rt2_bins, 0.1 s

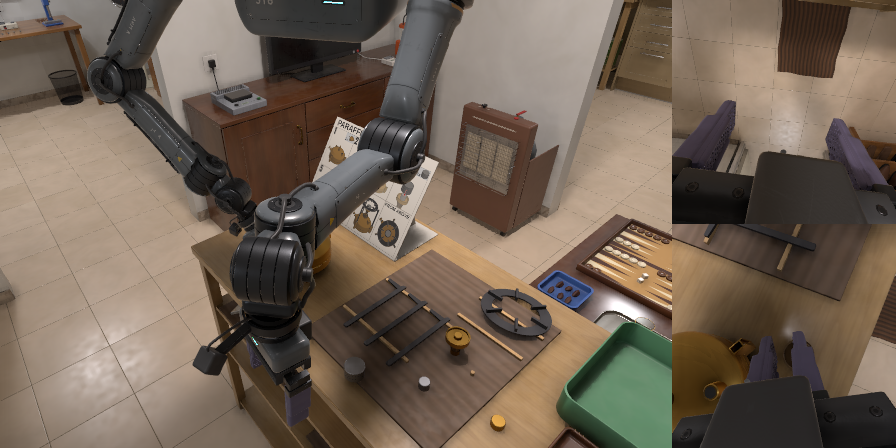R 143 -53 122, -1 59 -80, 100 4 2, 19. L 578 156 316, 1 -5 -100, 57 82 -3, 94. Base. Camera 895 373 854, -75 -30 -59, -35 94 -2

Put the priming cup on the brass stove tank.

0 128 128 128 128 128 128 252 128 128 128 128 128 128 0 128 128 128
